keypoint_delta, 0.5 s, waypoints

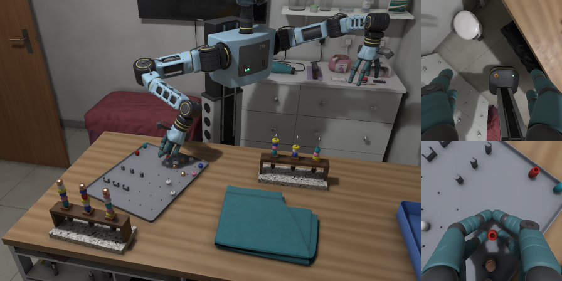R -185 762 1145, -49 87 -10, -21 0 98, 0, tips 19 -6 131, 19 8 131, -19 16 131, -19 -14 131. L 623 517 1342, 0 100 0, -78 0 -62, 112, tips 19 66 131, 19 -66 131, -19 -66 131, -19 66 131. Base. Camera 1657, 0 52 86, 100 0 0

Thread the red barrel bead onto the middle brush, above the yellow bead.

R607429484539511478526510473t500501498i500497498m500495499r500505499 L500500500501500500501500500 B500500500
